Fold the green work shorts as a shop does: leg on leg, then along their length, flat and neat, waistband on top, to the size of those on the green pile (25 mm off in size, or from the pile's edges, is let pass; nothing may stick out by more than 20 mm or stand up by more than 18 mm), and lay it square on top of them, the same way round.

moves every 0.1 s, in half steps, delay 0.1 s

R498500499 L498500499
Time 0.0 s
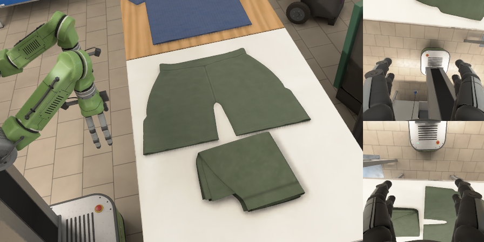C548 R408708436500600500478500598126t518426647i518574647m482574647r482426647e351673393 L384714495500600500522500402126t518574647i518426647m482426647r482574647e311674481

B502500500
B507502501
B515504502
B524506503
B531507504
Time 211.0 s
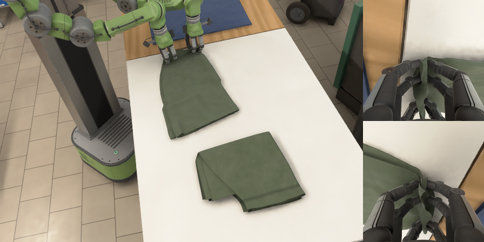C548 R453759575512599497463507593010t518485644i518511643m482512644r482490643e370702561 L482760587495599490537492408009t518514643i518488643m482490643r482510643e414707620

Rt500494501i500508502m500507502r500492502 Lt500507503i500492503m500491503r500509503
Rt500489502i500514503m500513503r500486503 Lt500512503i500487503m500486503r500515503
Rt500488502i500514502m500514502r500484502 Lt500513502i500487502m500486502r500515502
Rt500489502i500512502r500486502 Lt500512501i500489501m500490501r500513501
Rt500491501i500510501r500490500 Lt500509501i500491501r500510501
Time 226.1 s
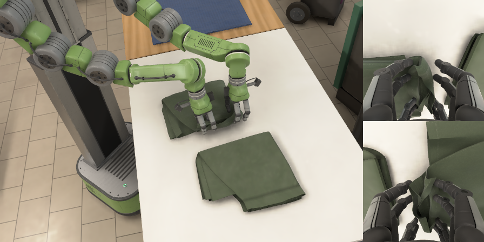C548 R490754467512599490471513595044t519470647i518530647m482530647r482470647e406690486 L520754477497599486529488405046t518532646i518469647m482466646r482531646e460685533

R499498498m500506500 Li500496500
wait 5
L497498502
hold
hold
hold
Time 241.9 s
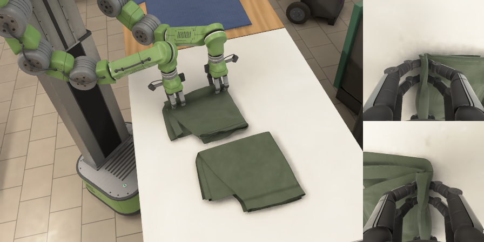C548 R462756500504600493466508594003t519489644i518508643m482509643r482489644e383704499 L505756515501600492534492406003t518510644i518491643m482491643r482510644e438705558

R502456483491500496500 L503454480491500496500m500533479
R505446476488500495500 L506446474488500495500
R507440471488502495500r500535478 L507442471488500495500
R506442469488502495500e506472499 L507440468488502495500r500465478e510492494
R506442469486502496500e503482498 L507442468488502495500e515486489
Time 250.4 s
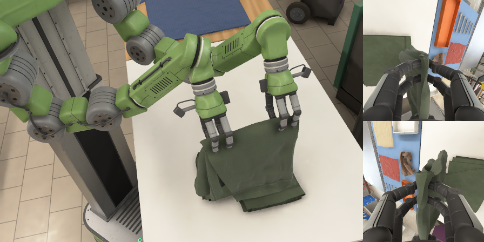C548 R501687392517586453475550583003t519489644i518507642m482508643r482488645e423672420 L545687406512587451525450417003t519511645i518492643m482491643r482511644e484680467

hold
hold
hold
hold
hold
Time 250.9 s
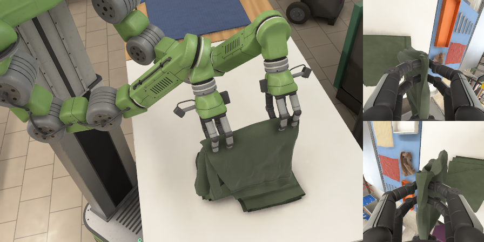C548 R501687392517586453475550583003t519489644i518507642m482508643r482488645e423672420 L545687405512587451525450417003t519511645i518492643m482491643r482511644e484680467

hold
hold
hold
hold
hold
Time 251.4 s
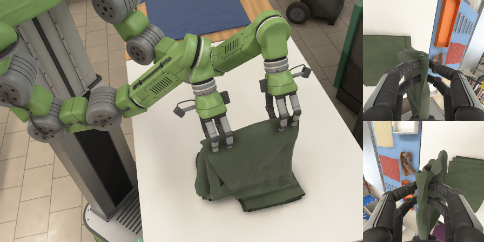C548 R501687392517586453475550583003t519489644i518507642m482508643r482488645e423672420 L545687405512587451525450417003t519511645i518492643m482491643r482511644e484680467

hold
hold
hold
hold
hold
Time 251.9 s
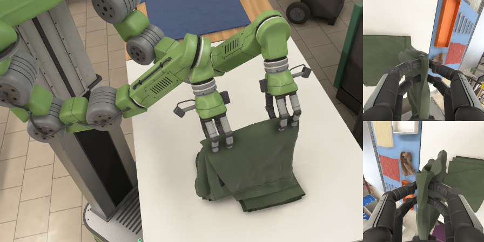C548 R501687392517586453475550583003t519489644i518507642m482508643r482488645e423672420 L545687405512587451525450417003t519511645i518492643m482491643r482511644e484680467

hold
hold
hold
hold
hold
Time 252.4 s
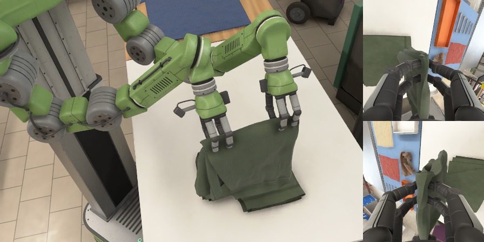C548 R501687392517586453475550583003t519489644i518507642m482508643r482488645e423672420 L545687405512587451525450417003t519511645i518492643m482491643r482511644e484680467

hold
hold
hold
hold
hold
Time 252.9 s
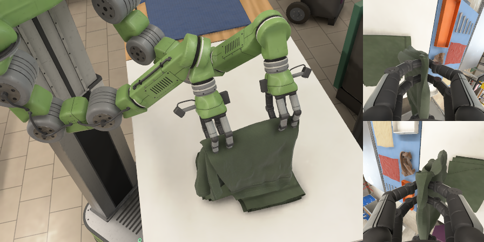C548 R501687392517586453475550583003t519489644i518507642m482508643r482488645e423672420 L545687405512587451525450417003t519511645i518492643m482491643r482511644e484680467

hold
R505500488 L505502488
R515504476 L515504476
R520506469 L520506469
R522508468 L522506468
R520506469 L520506469
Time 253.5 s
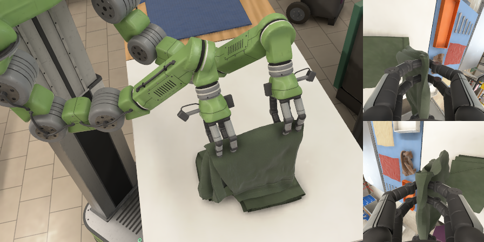C548 R505689388517587453474550583003t519489644i518507642m482508643r482488645e427672418 L548689401512587451525450417003t519511645i518492643m482491643r482511644e487677464

R518506470 L518504470
R516504471 L517504473499498498500
R516504471 L517504473
R518504470 L519506472
R519506472 L519504472
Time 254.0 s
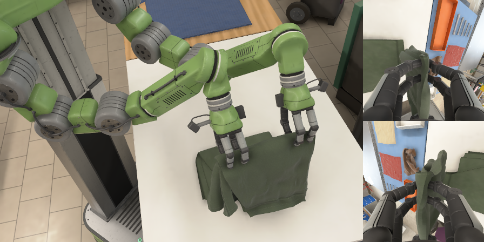C548 R510691380517587453475550583003t519489644i518507642m482508643r482488645e432672414 L554691393512587452526450417003t519511645i518492643m482491643r482511644e490673460

R511502483 L510502481
R501500493
hold
hold
hold
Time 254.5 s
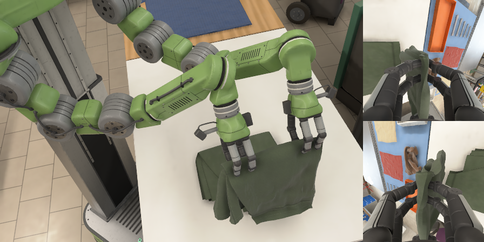C548 R513692377517586453475550583003t519489644i518507642m482508643r482488645e433672413 L557692390512587452526450417003t519511645i518492643m482491643r482511644e491672459

hold
R497498499
hold
hold
hold
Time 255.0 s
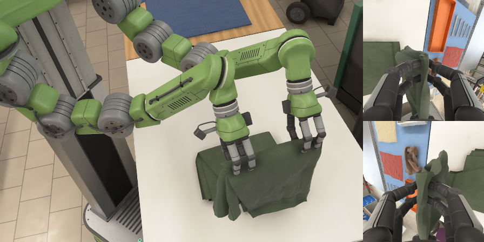C548 R513692377517586453475550583003t519489644i518507642m482508643r482488645e433672413 L557692390512587451526450417003t519511645i518492643m482491643r482511644e491672459

hold
hold
hold
hold
hold
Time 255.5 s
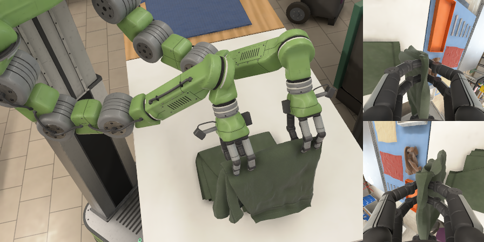C548 R513692377517586453475550583003t519489644i518507642m482508643r482488645e433672413 L556692390512587451526450417003t519511645i518492643m482491643r482511644e491672459

hold
hold
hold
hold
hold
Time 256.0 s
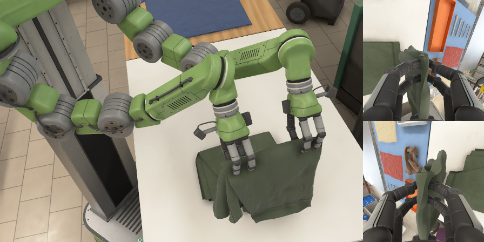C548 R513692377517586453475550583003t519489644i518507642m482508643r482488645e433672413 L556692390512587451526450417003t519511645i518492643m482491643r482511644e491672459

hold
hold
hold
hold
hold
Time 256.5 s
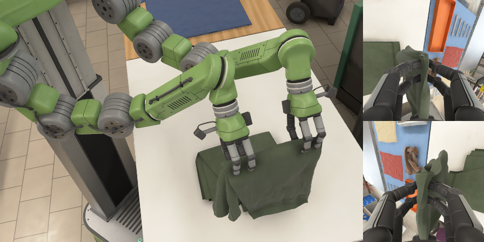C548 R513692377517586453475550583003t519489644i518507642m482508643r482488645e433672413 L557692390512587451526450417003t519511645i518492643m482491643r482511644e491672459

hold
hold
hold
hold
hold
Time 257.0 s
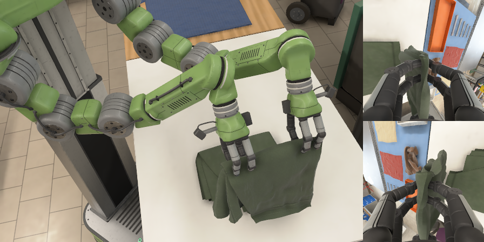C548 R513692377517586453475550583003t519489644i518507642m482508643r482488645e433672413 L557692390512587451526450417003t519511645i518492643m482491643r482511644e491672459

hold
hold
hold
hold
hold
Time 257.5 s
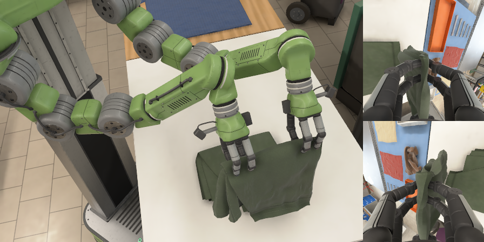C548 R513692377517586453475550583003t519489644i518507642m482508643r482488645e433672413 L557692390512587451526450417003t519511645i518492643m482491643r482511644e491672459

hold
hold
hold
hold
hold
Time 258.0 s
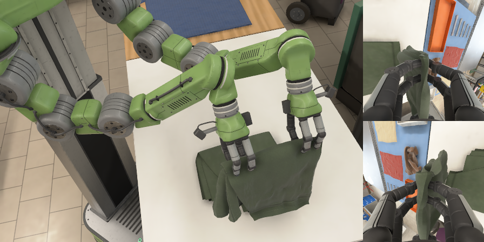C548 R513692377517586453475550583003t519489644i518507642m482508643r482488645e433672413 L557692390512587451526450417003t519511645i518492643m482491643r482511644e491672459

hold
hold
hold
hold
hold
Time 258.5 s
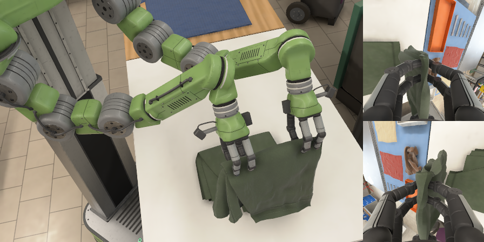C548 R513692377517586453475550583003t519489644i518507642m482508643r482488645e433672413 L557692390512587451526450417003t519511645i518492643m482491643r482511644e491672459

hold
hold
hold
R496500500 L496498502
R496508502 L496508502
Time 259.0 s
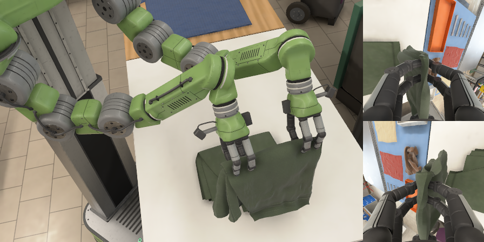C548 R513692377517586453475550583003t519489644i518507642m482508643r482488645e433672413 L557692390512587451526450417003t519511645i518492643m482491643r482511644e491672459

R496520505 L496520505
R494526505 L494528505
R494528505 L496526505
R496526505 L496526505
R494528505 L495526507
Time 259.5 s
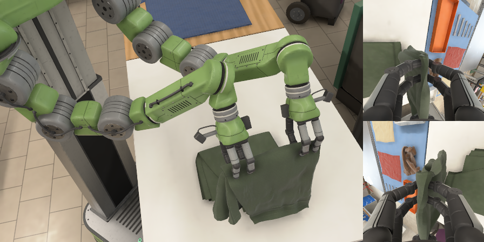C548 R513698378517586453474550583003t519489644i518507642m482508643r482488645e431677414 L556698391512587451526450417003t519511645i518492643m482491643r482511644e489676460

R493528508 L494528510
R491530514 L492530515500500500500
R491530518502500499500 L491532518
R490532519 L491532518503500501500
R491532518503500501500 L491530518
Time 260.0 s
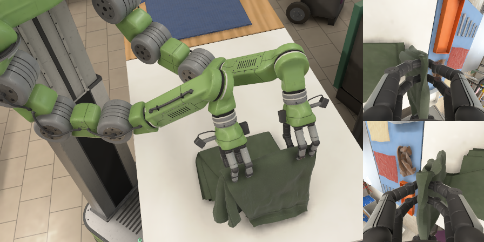C548 R512706381517587453475550583003t519489644i518507642m482508643r482488645e429682415 L555706394512587452526450417003t519511645i518492643m482491643r482511644e487682463

R491532518 L491530518
R491528521503498501500 L489530522503500501500
R489526526504498500500 L486528525504500500500
R485524528504500500500 L488524529504500500500
R487524527505500502500 L487522527505500502500
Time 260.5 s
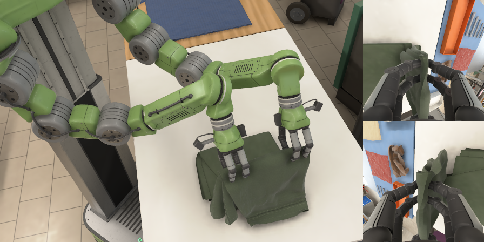C548 R510714387517588456474547584003t519489644i518507642m482508643r482488645e426686417 L553714400512588454526453416003t519511645i518492643m482491643r482511644e484687467

R491514518 L491512518
hold
hold
hold
hold
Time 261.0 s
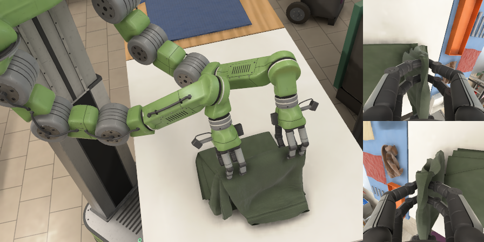C548 R509717390516589458473545585003t519489644i518507642m482508643r482488645e425687418 L552717403511589456527455415003t519511645i518492643m482491643r482511644e483688467

hold
hold
hold
hold
hold
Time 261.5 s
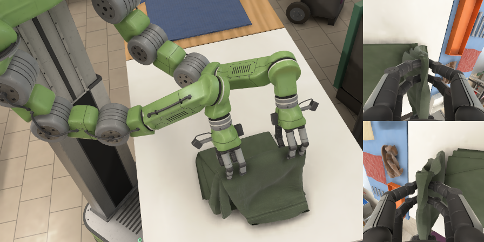C548 R509717390516589458473545585003t519489644i518507642m482508643r482488645e425687418 L552717403511589456527455415003t519511645i518492643m482491643r482511644e483688467

hold
R491508514 L491508514
R487518527503500501500 L487518527503500501500
R485524535505500502500 L485526535505500502500
R487522536505500502500 L486522534
R485524535505500502500 L485524537505500502500
R485526537507500501500 L485524537508500503500
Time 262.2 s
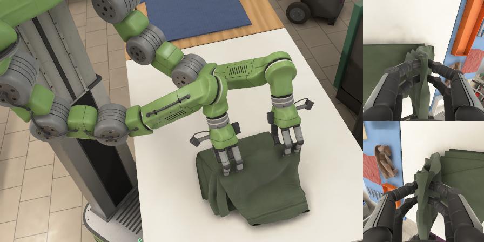C548 R506722397515591460473542586003t519489644i518507642m482508643r482488645e423689420 L550722410510590458527457414003t519511645i518492643m482491643r482511644e480693472

R484524538507500501500 L485524537508500503500
R485524535508500503500 L485522535507500501500
R485522535508500503500 L485522535507500501500
R486520534508500503500 L486520534508500503500
R487518532508500503500 L486520534508500503500
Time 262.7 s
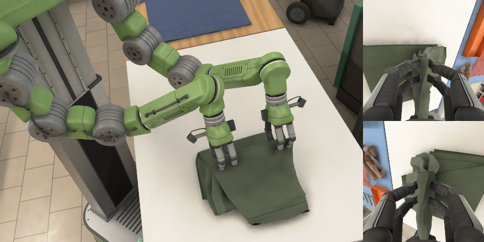C548 R503729406513593466472536589003t519489644i518507643m482508643r482488645e420692422 L547728419509593464528463411003t519511645i518491643m482491643r482511644e476696475

R487520532508500503500i500469480 L485520532508500503500
R485520532508500503500 L487518532508500503500
R485520532508500503500 L487520532508500503500i500533479
R488520529507500501500 L488520529508500503500
R489520526507500501500 L489520526508500503500
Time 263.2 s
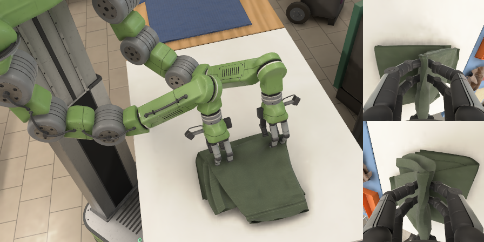C548 R501734415511596473471529591003t519489644i518508643m482508643r482488645e419694424 L544734428507595471529470409003t519510644i518491643m482491643r482510644e473699478

R490520523507500501500 L490518523506502503500
R490520523508500503500 L489520522506500503500
R489520522507500501500 L489522522507500501500
R489518522505500502500 L489520522507500501500
R491514514 L492510515
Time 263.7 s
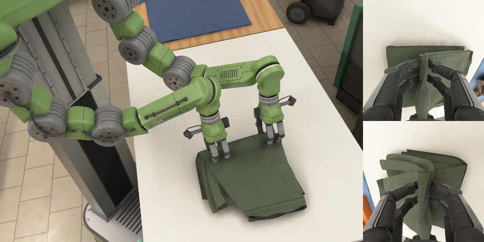C548 R499740421510597478471524593003t519489644i518508643m482508644r482488645e417696425 L542740434505597477529476407003t519510644i518491643m482491643r482510644e471700480

R497502506503500501500
hold
R497498499 L497498499
hold
hold
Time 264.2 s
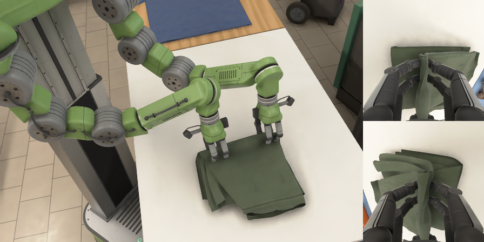C548 R498741422509597480471522593003t519489644i518508643m482509644r482488645e418697425 L542741435504597478529477407003t519510644i518491643m482491643r482510644e471701480

hold
R495504507502500499500 L497504506503500501500
R494512514503500501500 L495512512
R493516517505500502500 L493516517505502502500
R494516519 L493516517505502502500
R494516519504500500500 L495514516505500502500
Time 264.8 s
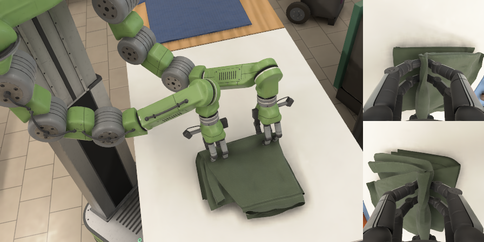C548 R498744425508598482471520594003t519489644i518508643m482509644r482488645e417698425 L541744438503598480529480406003t519510644i518491643m482491644r482510644e470701481

R494516519504500500500m500467478 L495516516505500502500
R495514516505500502500 L493514517
R494510514505502502500 L493512517504500500500
R494510514507502501500 L494510514505500502500
R494512514 L496510513505502502500
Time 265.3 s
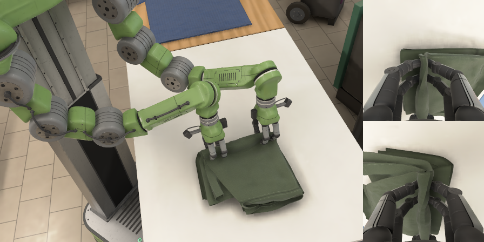C548 R497748429507599485472516595003t519489644i518508643m482509644r482488645e417699426 L540748442502599484529484406003t519510644i518491643m482491644r482510644e469702482

R494512514505500502500i500468479 L494510514505502502500
R494510514505500502500 L494512514505500502500
L496508509504500500500
R496502505
hold
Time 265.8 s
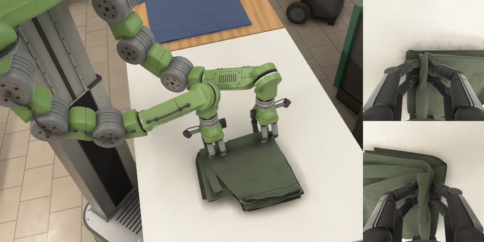C548 R496750432506599489472512595003t519489644i518508643m482509644r482488645e417699426 L540751445501599487528488405003t519510644i518491644m482491644r482510644e469702482

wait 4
Rt500524487
hold
hold
hold
Rm500466478r500536477
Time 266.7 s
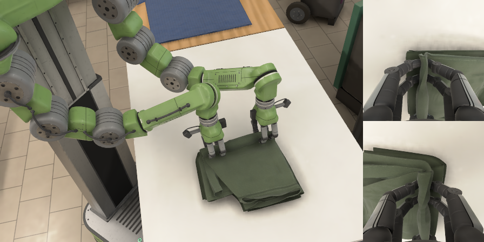C548 R496751433506599489472512595003t519489644i518508643m482509644r482488645e417699426 L540751445501599488528488405003t519510644i518491644m482491644r482510644e469703482

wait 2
R496498502503500501500 L496498505503500501500
R496498505504500500500 L494498505
R497498506 L495498507503500501500
R495498507503500501500t499523488i500470482m500469481r500533480 L497498506503500501500t500478487i500531481m500531481r500468480
R495498507t500519491i500475486m500473485r500529484 L497496506504500500500t500482491i500526486m500526486r500473485
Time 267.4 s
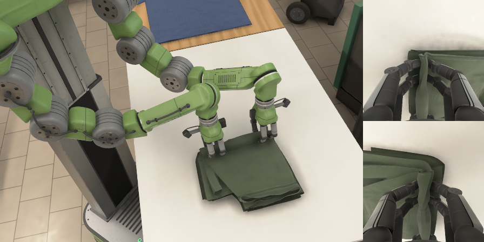C548 R496750434506599491472510595003t519489644i518508644m482509644r482488645e417699426 L539751446500599489529490405003t519510644i518491644m482491644r482510644e469702483

R495498507t500517492i500477488m500475487r500527486 L497496506t500484492i500524488m500523488r500475487
R495498507503500501500t500512495i500483492m500482492r500520491 L495498507t500488495i500517492m500517492r500482492
R495498507t500502499i500498499m500497499r500506498 L495498507t500499500i500503499m500503499r500496499
R497498506t500493501i500510502m500509502r500494501 L495498507503500501500t500508502i500491502m500492502r500508502
R497498506502500499500t500494501i500509502m500508502r500494501 L495498507t500506502i500491503m500492502
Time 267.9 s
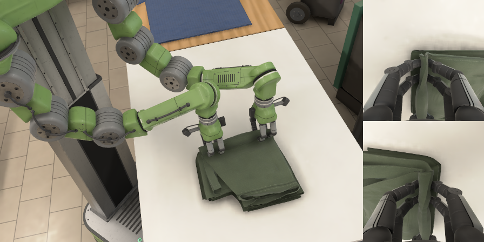C548 R495750435505600492472509595009t519487645i518512645m482512645r482487645e417699426 L539750448500600491529491405009t519513646i518489645m482488645r482512645e468702483

R495498507t500489502i500513502m500513502r500489502 L497498506t500511501i500486502m500488502r500513502
R495498507503500501500t500493501i500506501m500507501r500493501 L497496506503500501500t500504500i500494501m500494501r500507501
R497496506t500493500i500507500m500508500r500490500 L497496506t500507500i500493500m500493500r500508500
R497496504t500499500i500502500m500502500r500497500 L496496505t500501500i500499500m500498500r500502500
R496498505502500499500t500495500i500506500m500505500r500495500 L494498505t500506500i500494500m500494500r500505500
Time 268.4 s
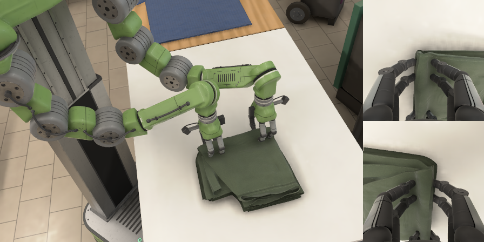C548 R495750437505600494472507596032t519476647i518524647m482524647r482475647e417699427 L538750450499600493529493404031t519524647i518476647m482476647r482524647e468702483

R495498507503500501500t500497500i500503500m500502500r500499500 L495496507503500501500t500502500i500498500m500498500r500502500
R495498507t500494500i500507500m500506500r500495500 L495496507t500507500i500493500m500493500r500506500
R497498506 L497496506r500505500
R496500502502500499500t500497500
Rr500498500
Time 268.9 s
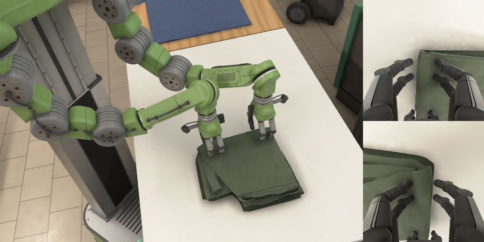C548 R494750439504600495472506596045t519470647i518531647m482530647r482470647e417699427 L538750451499600494529494404045t519531647i518470647m482469647r482530647e468702484

R497498499
hold
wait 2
R496486497 L499484498
R498472496 L498470496
R499464494 L499462494
